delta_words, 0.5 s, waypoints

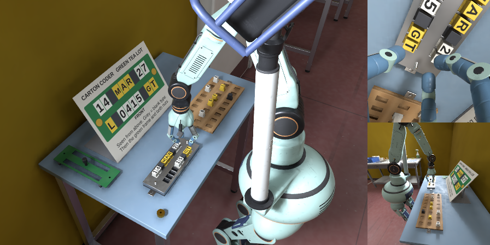R -11 969 883, 1 100 -1, -85 1 52, 31, tips 0 -39 147, 13 8 147, -14 8 147. Base. Camera 1049, 0 71 71, 100 0 0

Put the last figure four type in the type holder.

R right 56 down 1 away 190 ccw 1 close 1i501500500m500501500
